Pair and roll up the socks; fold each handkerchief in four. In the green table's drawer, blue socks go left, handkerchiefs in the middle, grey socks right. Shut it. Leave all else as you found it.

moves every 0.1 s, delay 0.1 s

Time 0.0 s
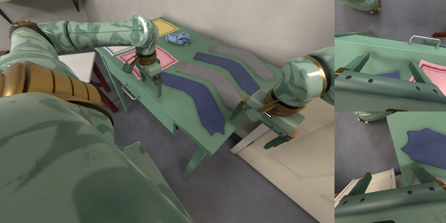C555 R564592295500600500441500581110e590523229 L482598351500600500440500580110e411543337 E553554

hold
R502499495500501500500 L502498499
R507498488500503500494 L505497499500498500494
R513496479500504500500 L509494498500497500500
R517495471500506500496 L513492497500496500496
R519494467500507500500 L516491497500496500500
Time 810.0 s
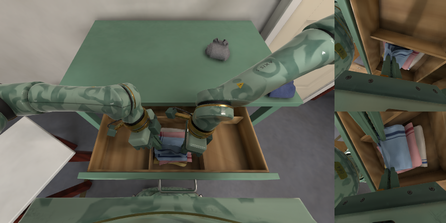C560 R513613275478595479517525595004e584521300 L492612277536590474510524596004e400562290 E500560

R499502493498500500500 L499502493
L499500497499501500500
hold
hold
L500500500
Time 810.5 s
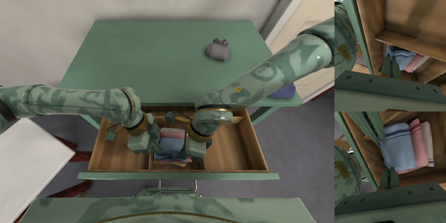C560 R513614273478595477517526595004e583522300 L492613275536589472511526596004e400562289 E500560

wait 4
R501500497 L501500497
R501501494499500500500 L501501494499500500500
R500503493498500500500 L501503493498500500500
R500505493498500501500 L500505493497500500500
R500507495 L500508495499500500500
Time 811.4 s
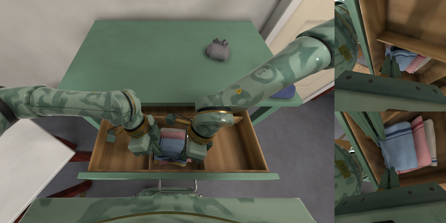C560 R513615271478595476517528594004e583524301 L493614273536588470511528595004e400564289 E500560

R500509497501500500500e494504502 L500509498501500500500
R500509502503500499500e491502502 L500509502503500500500
R500508505504500499500e493501502 L500508505505500499500
R501507507505500499500 L501507507506500499500
R500506508506500499500 L501506508506500500500
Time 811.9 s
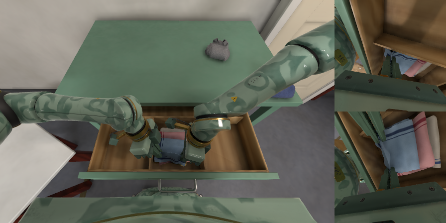C560 R513620272479595478517525595004e581525302 L493618274536589473511525596004e400566288 E500560

R500505507505500499500 L500505507505500500500
R501503505504500499500 L500503505
R501501502502500500500 L500501503502500499500
hold
R500500500
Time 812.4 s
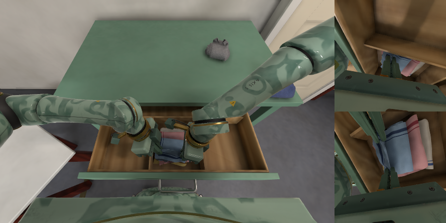C560 R513622275480597486517518597004e579526302 L493621277537591480511517598004e400567287 E500560

hold
hold
hold
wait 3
R500501499501500500500 L500501499501500500500
R500503499502500500500 L500503499502500500500
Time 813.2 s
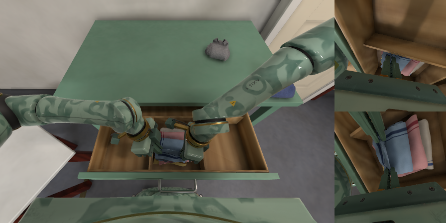C560 R513622275480597486517517597004e579526302 L493621277537591480511517598004e400567287 E500560

R500505499503500499500 L501505500503500500500
R500506500503500499500 L501506500504500500500
R500507500504500499500 L500507499504500500500
R500507500504500499500 L500507499504500499500
R500505499503500500500 L500505499503500499500
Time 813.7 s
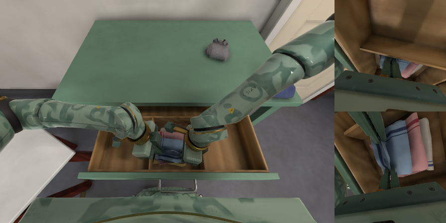C560 R513626275482598492518511598004e577529303 L493624277538592486511511599004e400570285 E500560

R500503499502500500500 L499504499502500500500
R500502500 L500502500
R500501500 L500500500501500500500
hold
L500500500
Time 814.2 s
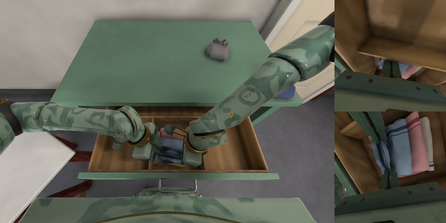C560 R513626275482598494518510598004e576530303 L493625277538592488511509599004e400571284 E500560

hold
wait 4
R500502500502500500500 L500501500501500500500
R500503500 L500502500502500500500
R500502502502500500500 L500502501503500500500
R500502504503500499509e495498501 L500501504503500500510
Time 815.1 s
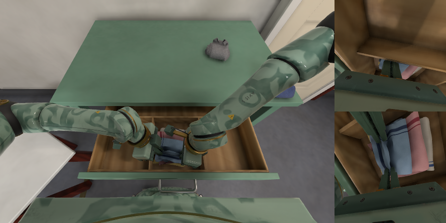C560 R513627275482598496517508598005e576530303 L493626277538592489511507599004e400571284 E500560

R501501505e495498500 L501500505502500500500
R501501506502501499509e498498500 L501500505502500499508
R501500505503501500500e498499500 L501500505503500499500
R500499505503500500509 L500499505503500500509
R500499505 L500499504
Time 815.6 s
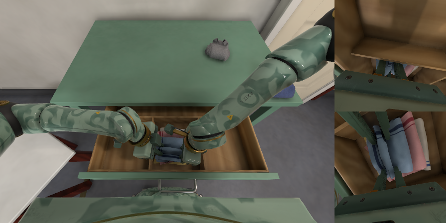C560 R514628278483598500518503598031e574529304 L493626280539592494511502599030e400572284 E500560

R500500505500500500509 L501500505500500500509
R501500505501500500500 L501500505501500500500
R501500505502500500509 L501499504502500500509
R500500505 L500499504
R500500504501500500509 L500500505501500500509
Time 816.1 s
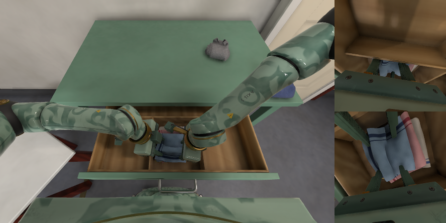C560 R514627280483598502518501598049e575529303 L494626282538592495511500599048e400571284 E500560

hold
R501499501
hold
R500500500
hold
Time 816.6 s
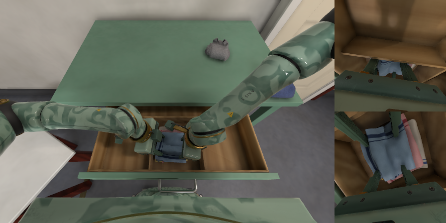C560 R514627282483598503518500598058e575528303 L494626284538592496511500599057e400571285 E500560

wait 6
R500496499 L500496500
R500493499 L500492500
R500489500499500500500 L500488500499500500500
R500485500498500500500 L500486500498500500500
R500484500497500500500 L501485500497500500500
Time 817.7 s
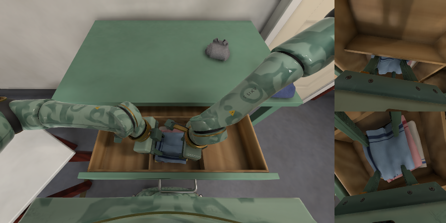C560 R514624282483598502518501598058e576524303 L493623284538592495511501599057e400568286 E500560

R500484501497500500500 L501484500497500500500
R500485501497500501500 L500484500496500501500
R500485500496500501500 L500485500496500501500
R500487500 L501487501497500500500
R500491500498500500500 L500490500498500500500
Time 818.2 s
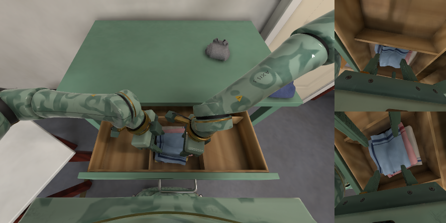C560 R514616282482598496518507598058e580518301 L494615284538592489511507599057e400563289 E500560

R500495500498500500500
L500499500499500500500
hold
hold
hold
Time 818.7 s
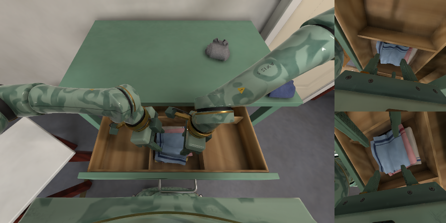C560 R514614282482598494518509598058e581517300 L494613284538592488511509599057e400562290 E500560

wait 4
L496494499500500501500
L491487500499500502500
L487480501498501502500
L485476500498501503500
L485474501498500507500
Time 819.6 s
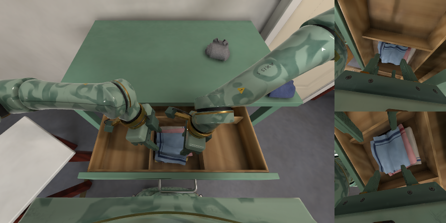C560 R514614282482598494518509598058e581517300 L489606284535592486511511599057e397555290 E500560

L487474502498500510500
L488473503498500512500
L489474503498500513500
L492478504498500511500
L495484503498501508500
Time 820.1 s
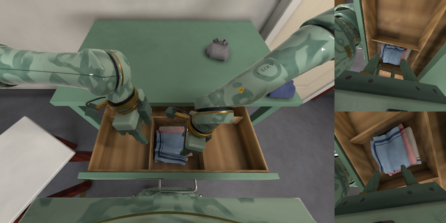C560 R514614282482598494518509598058e581517300 L483592286518597483508516598057e401537295 E500560

L497492501
L499497500500500502500
hold
hold
hold
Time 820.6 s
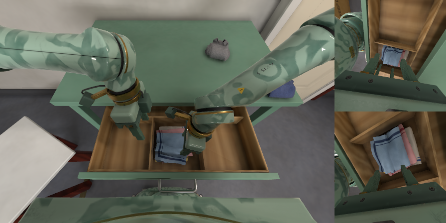C560 R514614282482598494518509598058e581517300 L482589286512598482507517598057e402534296 E500560

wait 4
R500500499 L502505498500500497500
R500500499500500500497 L504511496501500495495
R500500498 L506517494501500492500e492527494
R501500497500500500496e497498500 L509521493502500490496
R500501496 L510523493502500489500
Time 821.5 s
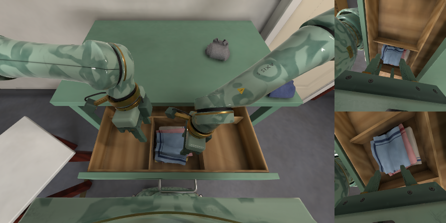C560 R514614282481598494518509598053e580517300 L484595285521596483509516598048e399544294 E500560

R500501495 L510522492502500489500
R500501494 L511523492502500491500
R500503494 L511523492502500494500
R500506493 L511523492502499496500
R499507493500500500497 L511522492502499497497
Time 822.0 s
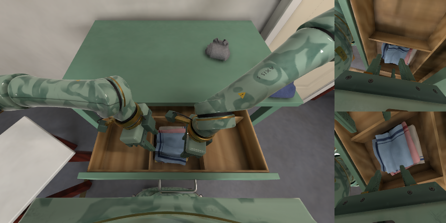C560 R514615279481598494518509598053e579519301 L490608281535593486511511599048e398559289 E500560

R499507493500500500497 L509518493
R500506494 L506513495501500499500
L503506497
L501501498
hold
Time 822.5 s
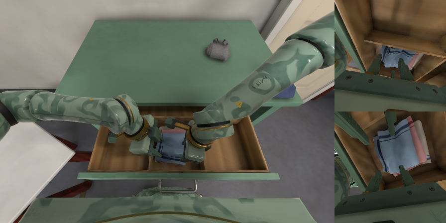C560 R514618276482598494518509598050e578521302 L493615278537592488511509599045e400565288 E500560

hold
hold
hold
L500500500
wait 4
R500502500 L500502500
R500505499501500500500 L500505500501500500500
R500509499 L500509499
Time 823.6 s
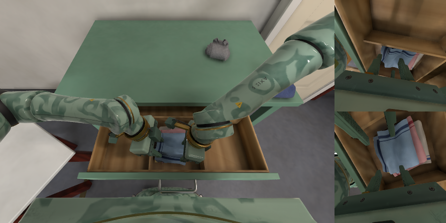C560 R514619276481598495518509598050e578522302 L493617279537592488511508599045e400565288 E500560

R500511499502500500500 L500512499501500499500
R500512500 L501513500502500499500
R501512500502500499500 L500512500
R501510499 L500509500502500500500
R500506499e496504501 L500507500
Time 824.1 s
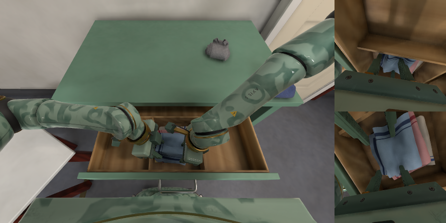C560 R514626276482598497518506598050e576528303 L493623279538592490511506599045e400570285 E500560

R500503500e497500500
hold
hold
hold
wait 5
R500499501 L500500500
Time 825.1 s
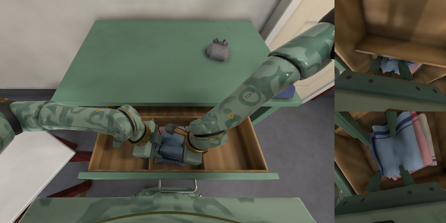C560 R514627277482598497518506598050e575528303 L493624279538592491511505599045e400570285 E500560

R500499502500500500490 L500500501500500500491
R500499503501500500500
R500499503501500500483 L500499501501500500490
R500499503501500500500 L500499501
R500500502501500500490 L500500501501500500490
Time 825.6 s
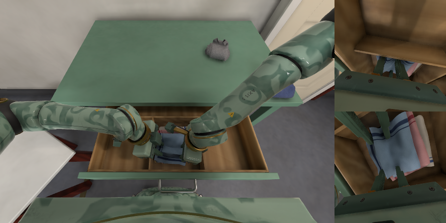C560 R514627278482598498518505598031e575528303 L493624279538592492511504599028e400570285 E500560

R500500502501500500500 L500500501501500500490
R500500502
R500499501
hold
R500499500500500500490 L500499500500500500493
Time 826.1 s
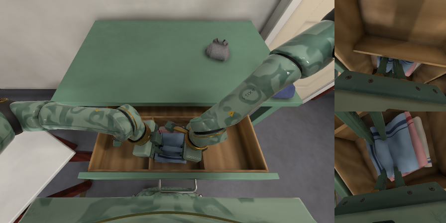C560 R514627279482598499518504598021e575528303 L493624280538592492511504599018e400570285 E500560

R500500500500500500490
hold
R500500499500500500494 L500500499500500500494
R500499499500500500494 L500500499500500500494
hold
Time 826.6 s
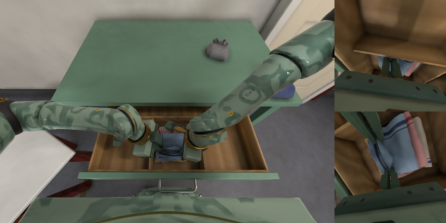C560 R514627279482598499518504598004e576528303 L493624280538592492511504599006e400570285 E500560

hold
hold
R500500500500500500490 L500500500500500500490
hold
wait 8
R501498500501500500500 L500497500501499500500
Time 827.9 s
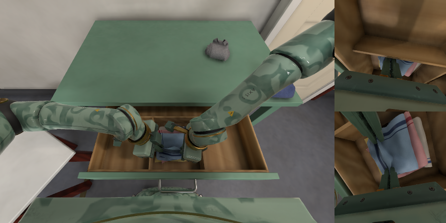C560 R514627279482598499518504598004e576528303 L493625280538592492511504599004e400570285 E500560

R501496501501499500500 L500495501
R501494503501499499500 L500494502501499500500
R501493505501498499500 L501494503501498500500
R501494505502496500500 L501495503501497500500
R501495506502495500500 L501496504501495500500
